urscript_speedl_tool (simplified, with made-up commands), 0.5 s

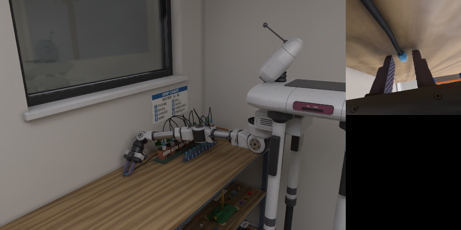R -287 781 1502, -37 71 -60, 86 1 -52, 29. Base. Camera 1660, -1 28 96, 100 3 0

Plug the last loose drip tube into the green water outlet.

speedl(in_tool([0.002, 0.000, 0.008, -0.01, 0.00, -0.01]), a=5)
rq_move(255)
set_base([0.000, 0.000, 0.000])
